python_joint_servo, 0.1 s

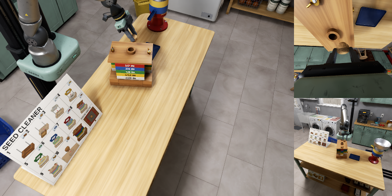R joints -18 8 9 116 -18 29 29, 514 207 285, 48 10 -87, -21 98 0, 40. Torso joints 526. Base. Camera 955 -620 1052, -23 53 -82, 91 41 1
arm.servo_j([-0.314, 0.139, 0.165, 2.024, -0.316, 0.499, 0.501])
arm.gripper.move(0.040)
torso.move(0.526)
base.move(0.000, 0.000, 0.000)

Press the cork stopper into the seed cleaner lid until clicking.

arm.servo_j([-0.270, 0.124, 0.144, 2.071, -0.292, 0.468, 0.460])
arm.gripper.move(0.030)
